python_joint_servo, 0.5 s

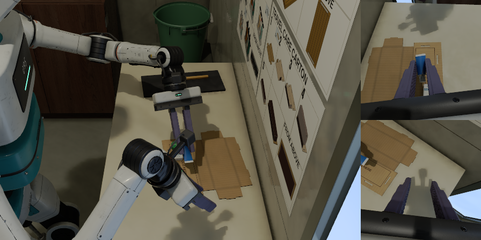R joints 32 45 -20 120 -130 91 18, 524 -245 111, 53 20 -82, 35 -94 0, 45. L joints 58 20 -55 86 -102 74 -32, 521 -46 80, 7 -63 -77, -99 -11 0, 20. Torso joints 363. Base. Camera 356 -806 853, 14 75 -65, 98 -18 1
right.servo_j([0.555, 0.778, -0.350, 2.090, -2.261, 1.584, 0.315])
right.gripper.move(0.045)
left.servo_j([1.010, 0.350, -0.956, 1.498, -1.783, 1.289, -0.563])
left.gripper.move(0.020)
torso.move(0.363)
base.move(0.000, 0.000, 0.000)

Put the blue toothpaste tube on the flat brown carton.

right.servo_j([0.554, 0.779, -0.349, 2.090, -2.259, 1.583, 0.314])
left.servo_j([0.975, 0.235, -1.026, 1.355, -1.773, 1.242, -0.742])
left.gripper.move(0.010)
